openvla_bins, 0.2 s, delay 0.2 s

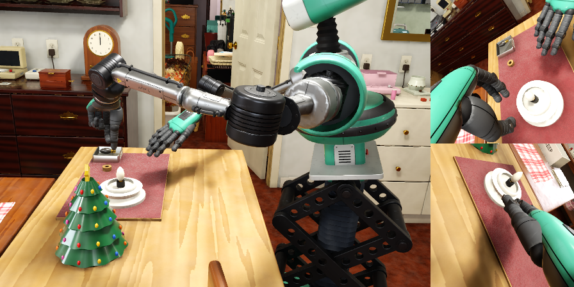R -101 31 1248, -9 91 40, -78 19 -60, 29, tips 56 104 74, 27 144 97, 4 153 102, -18 145 97, -40 123 85. L -254 -7 1016, -6 93 35, 33 35 -88, 32, tips 16 -23 124, 24 -70 126, 6 -70 125, -10 -40 63, -22 -39 59. Base. Camera 545, 4 -94 -34

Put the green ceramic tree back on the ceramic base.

128 128 128 128 128 128 78 128 128 128 128 128 128 128 128 128 128 128 128 128 128 128 127 125 103 134 59 103 85 128 128 128 128 128 128 128 128 128 128 128 128 128 128 128 128 128 128
